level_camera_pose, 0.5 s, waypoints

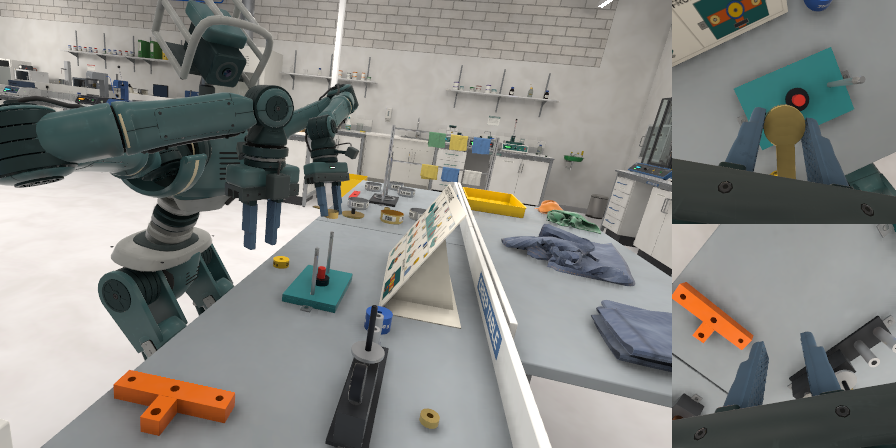R -99 217 611, 1 100 0, 67 -1 74, 32. L 16 248 962, 22 94 -26, -76 0 -65, 35. Base. Camera 448, 3 28 96, 99 -11 0
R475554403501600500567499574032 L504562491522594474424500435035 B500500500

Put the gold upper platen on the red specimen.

L502583480530594482450499413025
